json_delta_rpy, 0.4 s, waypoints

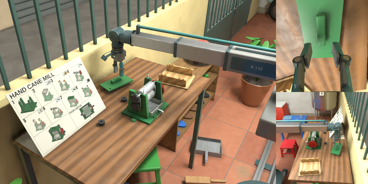R 951 71 89, 0 0 -100, 97 -26 0, 41. Camera 77 1194 883, 46 -70 -55, -84 -55 0

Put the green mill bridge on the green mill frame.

{"arm": {"position": {"x": 5.7, "y": 20.4, "z": -40.0}, "rotation": {"roll": 0.4, "pitch": 0.0, "yaw": 0.3}}}
